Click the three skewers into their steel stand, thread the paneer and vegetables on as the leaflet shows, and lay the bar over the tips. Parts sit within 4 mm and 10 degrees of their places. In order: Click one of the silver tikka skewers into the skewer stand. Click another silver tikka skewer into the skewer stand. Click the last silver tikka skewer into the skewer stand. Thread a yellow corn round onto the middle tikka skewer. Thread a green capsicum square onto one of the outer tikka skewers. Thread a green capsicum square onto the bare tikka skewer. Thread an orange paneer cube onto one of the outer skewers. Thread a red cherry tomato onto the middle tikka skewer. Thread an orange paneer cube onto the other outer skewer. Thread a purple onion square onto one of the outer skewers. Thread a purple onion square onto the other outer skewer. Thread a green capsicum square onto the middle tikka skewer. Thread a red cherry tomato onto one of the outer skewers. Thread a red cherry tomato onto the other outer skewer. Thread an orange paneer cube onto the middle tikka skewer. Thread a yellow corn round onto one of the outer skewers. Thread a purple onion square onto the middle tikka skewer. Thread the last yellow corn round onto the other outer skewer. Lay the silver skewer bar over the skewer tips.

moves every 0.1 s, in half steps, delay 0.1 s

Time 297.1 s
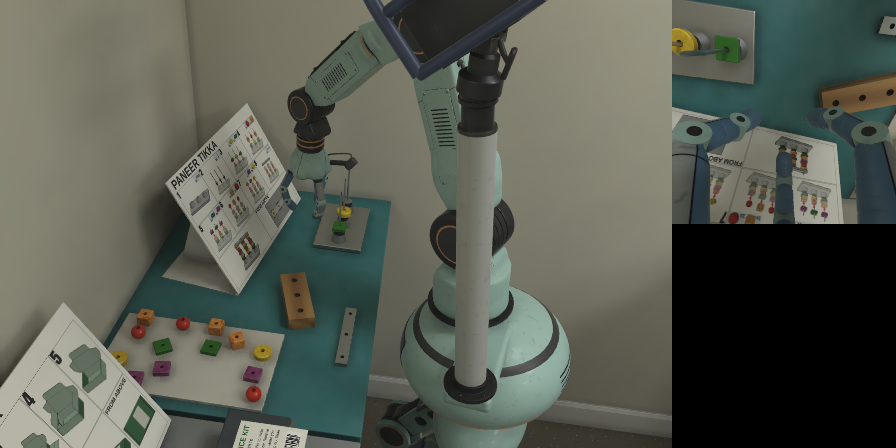C535 R486701554500600501449501414052t500466646i530517647m470517647e538580511

R430532426498486501500
R430534423498486501500
R432534425498486501500
R430536426498488501500
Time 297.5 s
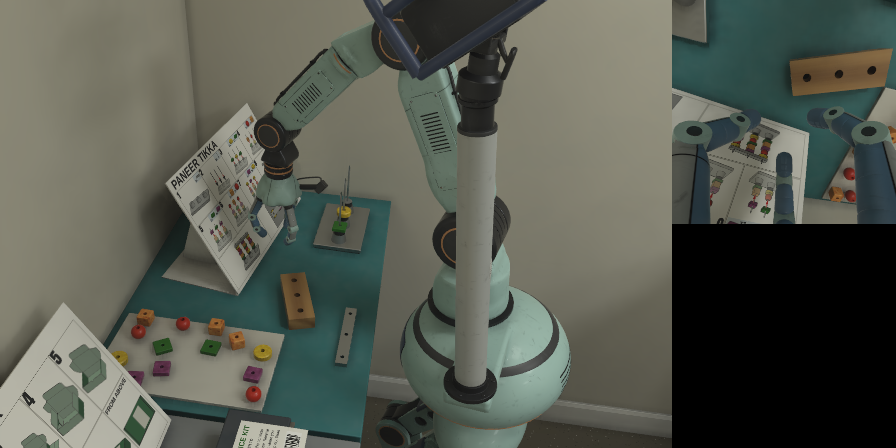C535 R471708537501600501458501409052t500466646i530517647m470517647e529584511

R431536428498488501500
R430536426498486501500
R430534426499486503500
R430534426499486503500
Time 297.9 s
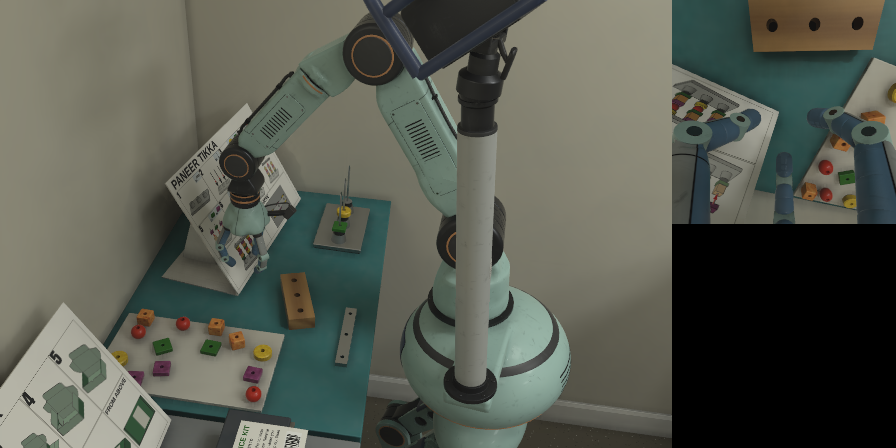C535 R456716521501600501467501406052t500466646i530517647m470517647e517589508

R430532426498486501500
R429532424498486501500
R429530424498486501500
R429526424498486501500
